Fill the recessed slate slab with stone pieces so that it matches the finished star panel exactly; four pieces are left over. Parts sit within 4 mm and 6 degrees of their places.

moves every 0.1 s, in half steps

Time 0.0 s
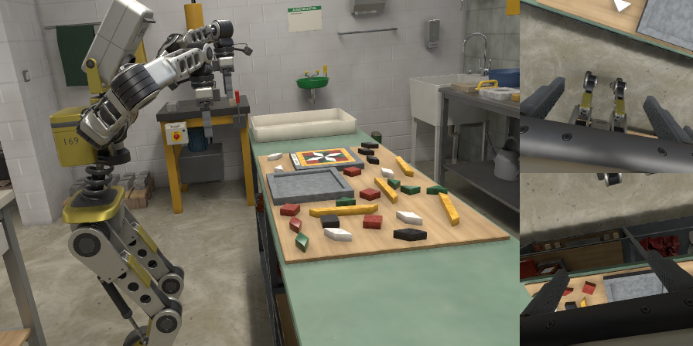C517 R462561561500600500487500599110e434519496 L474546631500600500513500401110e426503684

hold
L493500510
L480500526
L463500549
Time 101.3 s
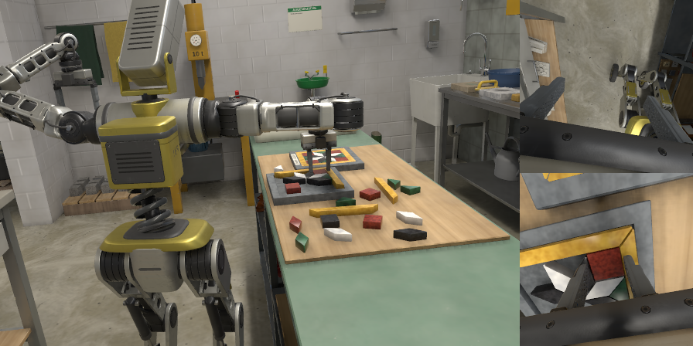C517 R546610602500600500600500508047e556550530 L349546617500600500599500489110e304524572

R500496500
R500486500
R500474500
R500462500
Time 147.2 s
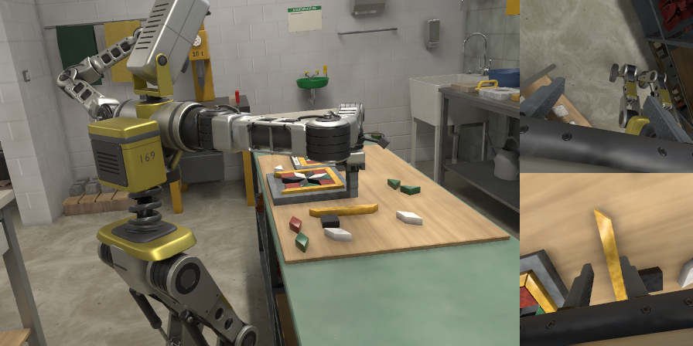C517 R560606531500600501501501400037e534549463 L405546644500600500577500436110e342524632

hold
hold
hold
R471520500
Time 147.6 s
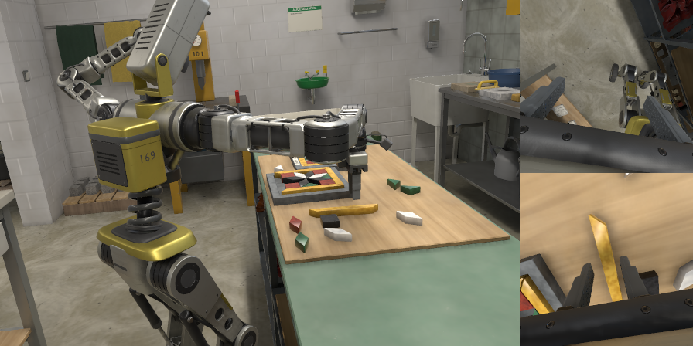C517 R560607530500600500501500400037e533549463 L405546644500600500577500436110e342524632

R447538500
R458536501
R487524501
R500518500
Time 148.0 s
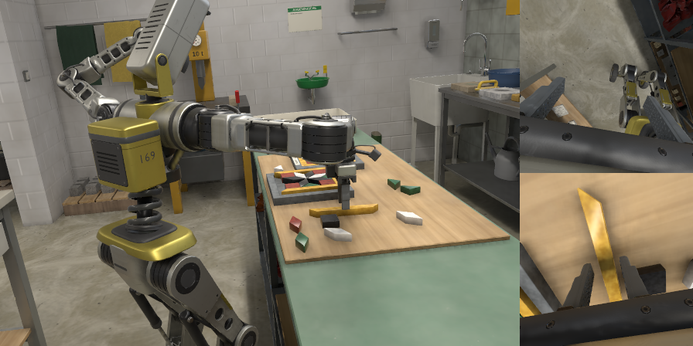C517 R553614530500600500501500400037e532549461 L405546644500600500577500436110e342524632

R500514500
hold
R500502500
R500502500500500500475
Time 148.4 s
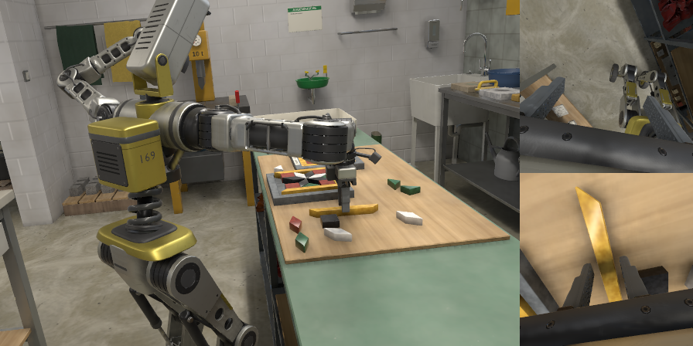C517 R553615530500600500501500400037e532549461 L405546644500600500577500436110e342524632

hold
hold
hold
R500498500
R500488500
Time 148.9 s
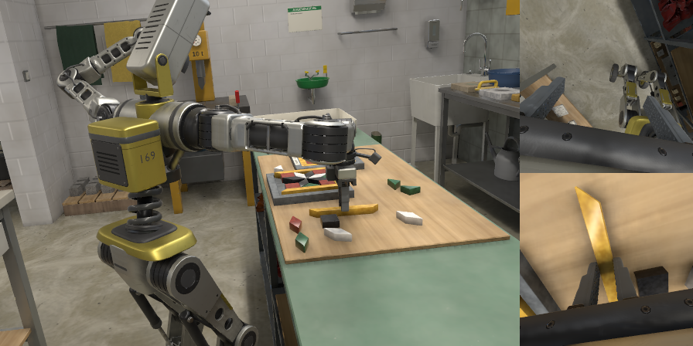C517 R553615530500600500501500400021e532549461 L405546644500600500577500436110e342524632

R500474500
R500458500
R499450502500498500500
R493460510500488500500
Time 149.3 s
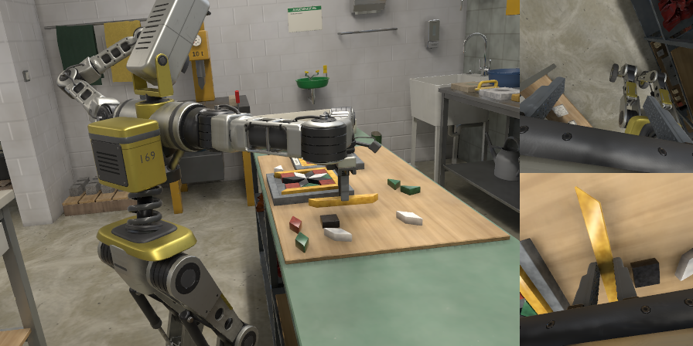C517 R553607530500600500503500400021e532549461 L405546644500600500577500436110e342524632

R487476520500476500500
R476484533500468500500
R468482543500464500500
R464482547500462500500
